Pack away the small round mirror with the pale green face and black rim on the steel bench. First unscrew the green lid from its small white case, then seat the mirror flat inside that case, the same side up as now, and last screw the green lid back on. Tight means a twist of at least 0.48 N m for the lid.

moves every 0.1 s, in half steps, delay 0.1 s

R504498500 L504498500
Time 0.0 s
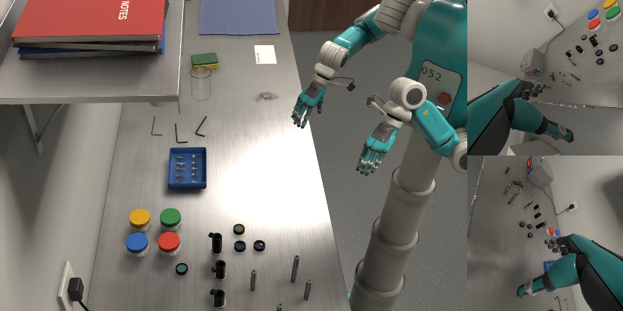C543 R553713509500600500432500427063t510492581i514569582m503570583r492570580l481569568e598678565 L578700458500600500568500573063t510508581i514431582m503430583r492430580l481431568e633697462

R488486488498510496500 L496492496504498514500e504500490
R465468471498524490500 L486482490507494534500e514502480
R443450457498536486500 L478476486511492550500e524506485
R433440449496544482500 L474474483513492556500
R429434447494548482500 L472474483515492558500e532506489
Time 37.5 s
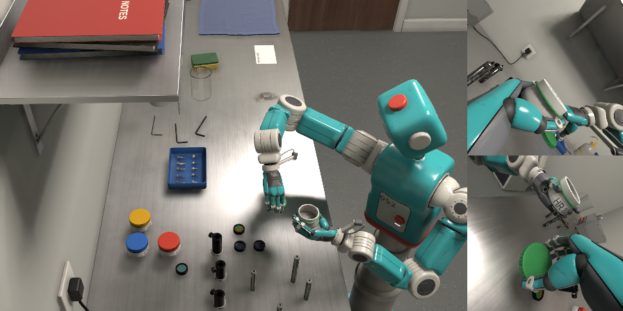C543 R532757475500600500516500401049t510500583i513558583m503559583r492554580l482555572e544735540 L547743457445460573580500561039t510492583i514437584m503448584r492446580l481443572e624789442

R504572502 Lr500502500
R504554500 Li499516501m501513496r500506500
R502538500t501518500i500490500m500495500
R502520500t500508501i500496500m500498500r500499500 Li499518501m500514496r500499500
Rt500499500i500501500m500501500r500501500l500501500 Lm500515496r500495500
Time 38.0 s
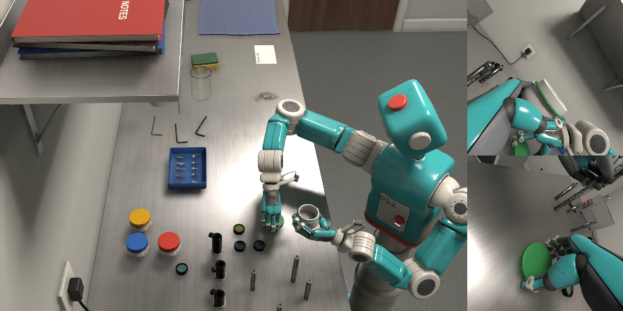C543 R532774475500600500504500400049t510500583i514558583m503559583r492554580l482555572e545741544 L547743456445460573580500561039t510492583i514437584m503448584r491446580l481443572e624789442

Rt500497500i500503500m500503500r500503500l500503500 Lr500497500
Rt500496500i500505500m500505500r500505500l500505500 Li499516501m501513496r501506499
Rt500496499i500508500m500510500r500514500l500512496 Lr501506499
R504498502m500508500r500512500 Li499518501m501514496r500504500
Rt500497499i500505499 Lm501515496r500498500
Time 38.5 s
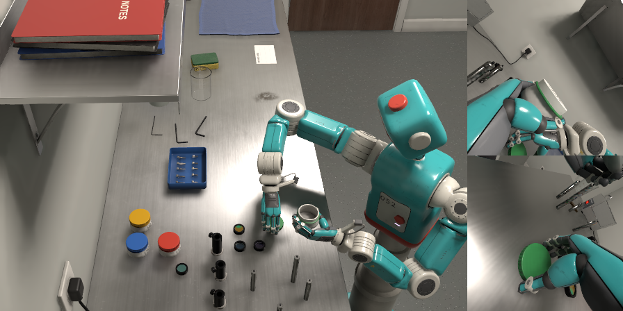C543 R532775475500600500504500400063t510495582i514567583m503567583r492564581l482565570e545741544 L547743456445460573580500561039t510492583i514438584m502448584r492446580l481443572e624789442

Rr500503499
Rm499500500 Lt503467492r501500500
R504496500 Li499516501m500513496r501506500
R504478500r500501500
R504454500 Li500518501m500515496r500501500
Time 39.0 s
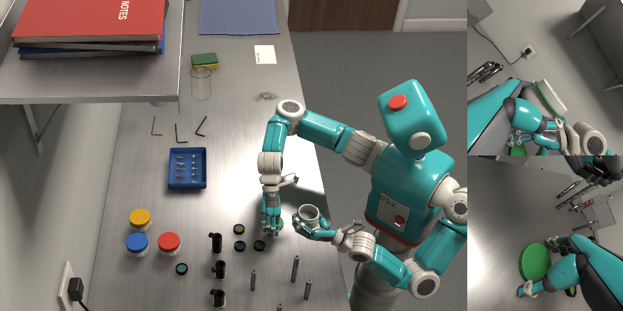C543 R532775475500600500504500400063t510492581i514570582m502570583r492570580l482568568e545741544 L547743456445460573580500561039t511492583i513437584m502448584r492446580l481443572e624789442

R502440500 Lr499496500
R504440500
R504460500 Lt501467492m501514496r500503500
Li499516501m501513496r501506499
hold
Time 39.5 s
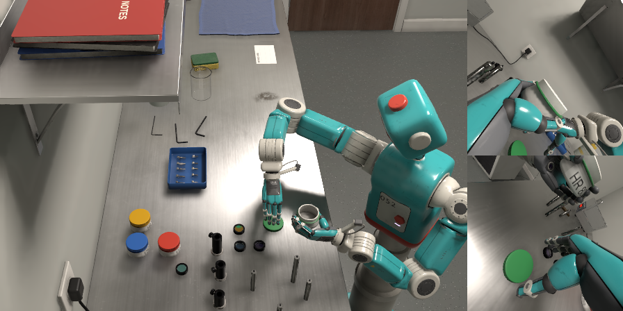C543 R532763475500600500504500400063t510492581i514570582m502570583r492570580l482568568e545738543 L547743456445460573580500561039t511492583i514438584m502448584r491443581l481443572e624789442

R504498500 Li499517501m501515496r500498500
hold
hold
Ri499500500m500493500r500497501 Li499516501m500513496r501506499
Ri498500500m500476494r500480499l501490504
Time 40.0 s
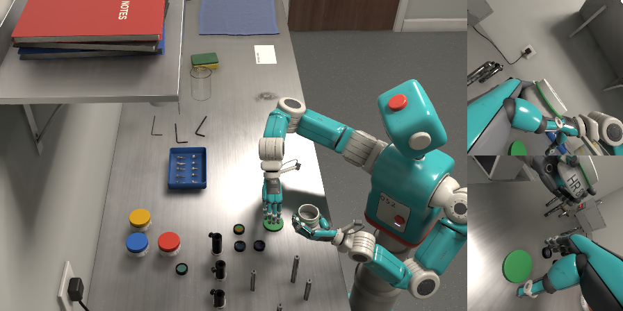C543 R532763475500600500504500400063t510492581i514570582m502570583r492570580l482568568e545738543 L547743456445460573580500561039t510492583i514437584m503448584r491444580l481443572e624789442

Ri497500500m501464479r501460484l503470501 Li499517501m500515496r500502500
Ri497500500m502469471r502463470l504459485 Li499518501r500497500
Rm501484476r501479468l503469469
Rr501494481l501488473 Lr500501500
Rm500498495l501499485 Li499517501m501513496r500506500
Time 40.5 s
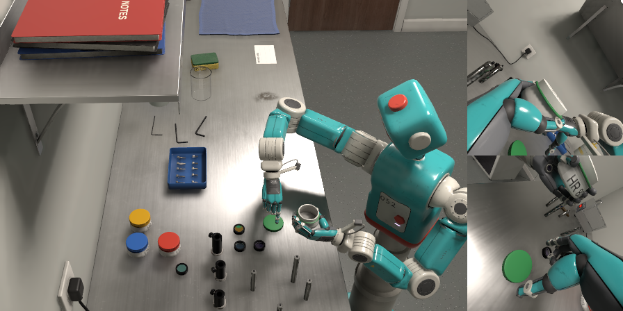C543 R532763475500600500504500400048t510492581i510570582m504530556r493527553l486526555e545738543 L547743456445460573580500561039t510492583i514437584m502448584r492444580l481443572e624789442

Rm500499496r500500496
R494490496500506500500t500508501i500491501l500500498 Li499518501m501515496r501500500
R474472485500522500500i500490501 Lr500495500
R451456473500538500500t500507501i500494501r500500499 Lr500497500
R429456459500548500500i500499500 Li499516501m500513496r500506499
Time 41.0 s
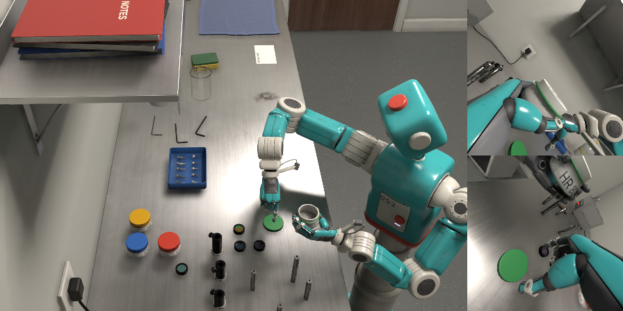C543 R529760474501600500498500400038t510498582i510562583m504528549r493527544l486525540e544736541 L547743457445460573580500561039t510492583i514437584m503448584r492444580l481443572e624789442

R413466450500550502500t500510501i500492501m500500499r500500499l500500499 Lt503467492r501506500
R407482444500550502500t500501500i500499500m501500500e488458416 Li499518501m501515496r500504500
R407492442500548502500t500507500i500492500m500500499r500500499 Lr500497500
R407498442500546502500t500497499i500502499m500500501r500500501l501500500
R421506448500540502500t500508500i500492500m500500499r500500499 Lr500499500
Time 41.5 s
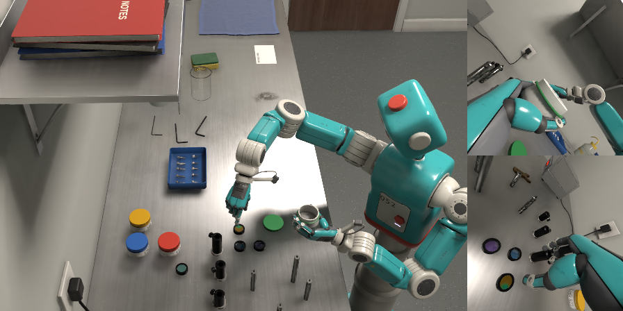C543 R507753461500600500456501410028t510505583i510557583m504528549r493527543l486526539e541726523 L547743456445460573580500561039t511492583i514437584m503448584r491445580l481443572e624789442

R449520467500526502500t500497499i500505499m500500501r500500501 Lt502467492i499516501m500513496r501506499
R476526484500514502500
R494516496 Li499518501m500514496r500501500
Rt500497500i500502500 Lm500515496r500497501
R506500502
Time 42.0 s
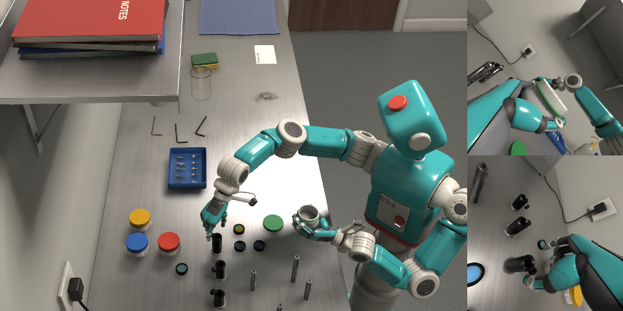C543 R494757453500600500438500421030t510504582i510559582m504528549r493526544l486526539e541728507 L547743456445460573580500561039t511492583i514438584m503448584r492446580l481443572e624789442

Lr500502500
Li499516501m501513496r500506499
R508512502
R510526502498500498500 Li499518501m501514496r500499500
R510532502 Lt501467492m501515496r500495500
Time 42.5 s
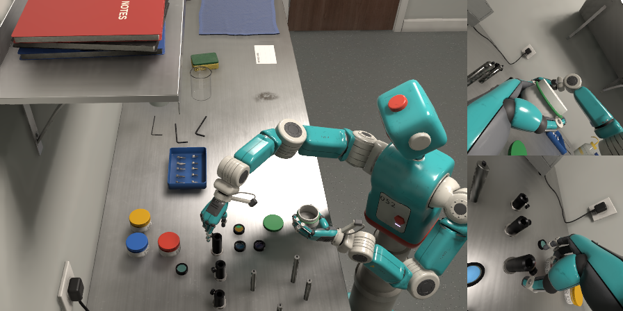C543 R494759453500600500438500421032t510502582i510559583m504528549r493526544l486526539e540729508 L547743456445460573580500561039t511492583i514438584m502448584r491446580l481443572e624789442

R508528502 Lr500497500
R506518502 Li499516501m501513496r501506499
Lr501506500
Li499518501m500515496
Rt500504500i500496500 Lr500497500
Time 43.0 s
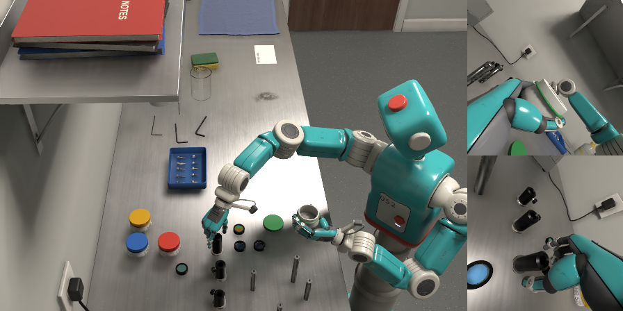C543 R495764453501600499438500421032t510502582i510559583m504528549r493527544l486526539e539731509 L547743456445460573580500561039t510492583i514438584m503448584r492446580l481443572e624789442

Rt500506500i500495500
Ri500495500 Lr499500500
Rt500505500i500495500 Li499516501m501513496r500506499
Rt500504500i500495500
Rt500504500i500495500 Li499518501m501515496r501500500
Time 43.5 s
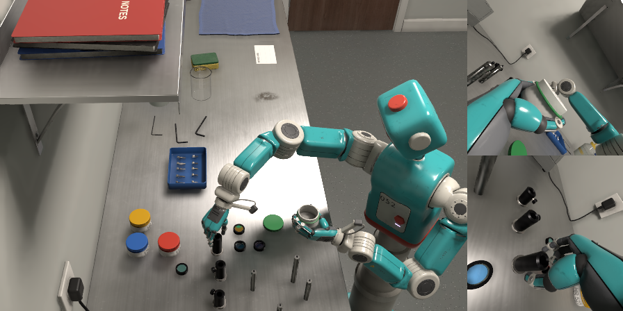C543 R495764453501600499438500421023t510508582i510553583m504528549r493527544l486526539e539731509 L547743456445460573580500561039t510492583i514437584m502448584r491445580l481443572e624789442

Rt500504500i500495500 Lr501496501
Rt500504500i500495500
Rt500504500i500495500 Lr500504500
Rt500504500i500495500 Li499516501m501513496
Rt500501500i500499500
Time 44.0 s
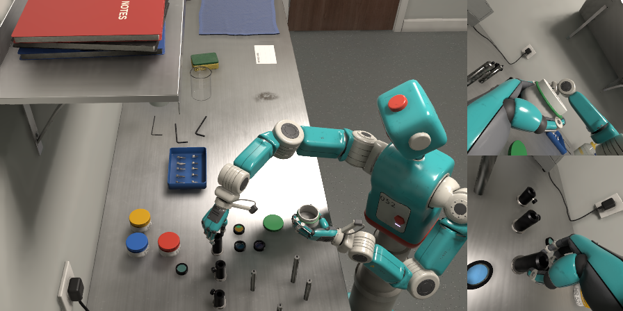C543 R495764453501600499438500421014t510514582i510546583m504528549r493527544l486526539e539731509 L547743456445460573580500561039t510492583i514437584m503448584r491445581l481443572e624789442

Rt500506499i501493498m500500499r500500499 Li499518501m500515496r500499500
Rt501512497i502488496m500500498r500500498l500500499 Lr500496500
Rt501513497i502487496l500500498 Lr500499500
Rt501514496m500500498r500500498 Li499516501m501513496r501506499
Rt501514496i501487496m500500498r500500498l501500498
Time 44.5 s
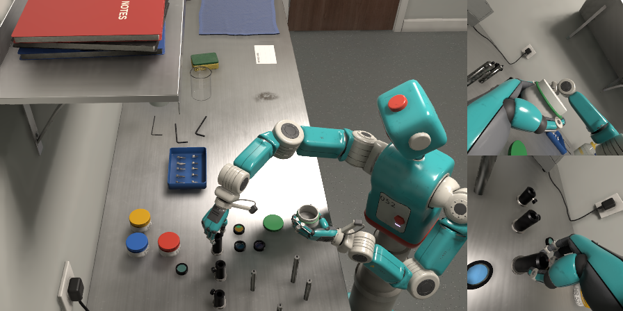C543 R495764453501600500438500421012t510515582i511545582m504528547r493526542l486526537e539731509 L547743456445460573580500561039t510492583i513437584m502448584r491445580l481443572e624789442

Rm500500498r500500498 Li500518501m501515496r500502500
Rm500500498r500500498l500500498 Lr500496500
Rt501514496i502486495m500500498
Rm500500498r500500498 Lr500502500
Rm500500498l500501499 Li499516501m501513496r501506499
hold
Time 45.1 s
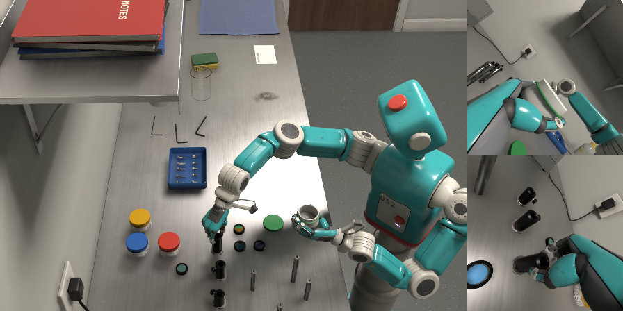C543 R495764453501600500438500421011t510515582i510544582m504529544r494526539l486526535e539731509 L547743456445460573580500561039t510492583i514438584m502448584r491444580l481443572e624789442

Li499517501m501515496r500500501
Lt503467492r500498500
Lr499500500
Lr500503500
Lt502467492i499516501m500513496r501506499
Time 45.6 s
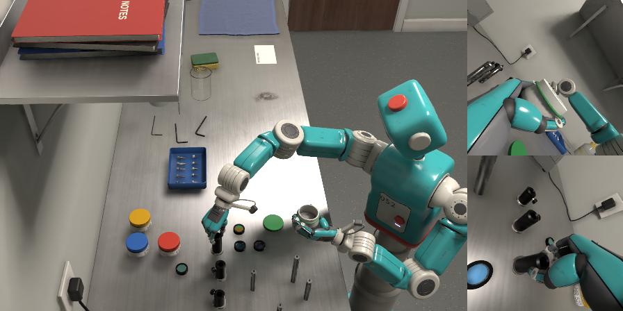C543 R495764453501600500438500421011t510515582i510544582m504529543r494526538l486527534e539731509 L547743456445460573580500561039t510492583i514437584m503448584r491445581l481443572e624789442

Li499517501m501515496r501501500
R506496504 Li499518501r500496500
R504492516
R499490528 Li499517501r500503500
R497494540 Li499516501m500513496r500506499
R497498542
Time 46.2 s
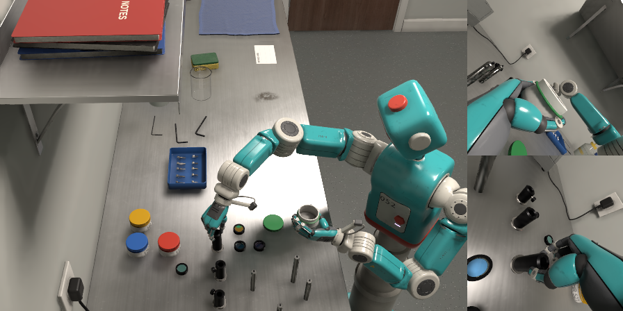C543 R494763457501600500438500421011t510515582i510544582m504529543r494526538l486527534e539731514 L547743456445460573580500561039t510492583i514437584m503448584r492445581l481443572e624789442

R499502534 Li498518501m500515496r500498500
R500506522t500509498i501492498m500500499 Lr500495500
R502504510t500502500i500499500m500500499 Lr501498500
R504500504t500498500i500502500m500500501 Li499517501m500513496r501506499
Rt500496500i500503500m500500501
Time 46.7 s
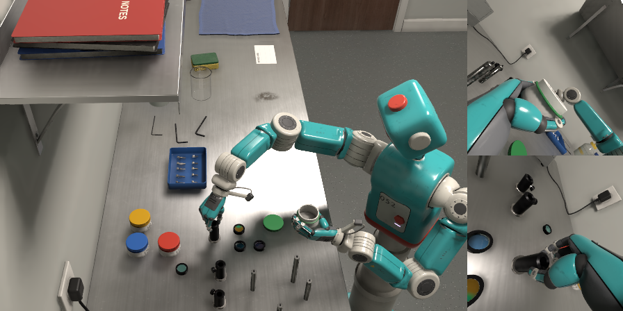C543 R493764463501600499438500421013t510514582i510546583m504529542r494526538l486527534e539732518 L547743456445460573580500561040t510492583i514437584m503448584r492443580l481443572e624789442

Rt500492500i500507500m500500502r500500501l500500501 Li499518501m501515496r500504500
Rt500490500i500512500m500500503r500500502l500499502 Lr500498501
Ri500509500m500500504
Rt500496500m500500504l500500501 Lr500501500
Rr500500501l500500501 Li499516501m500513496r500506499
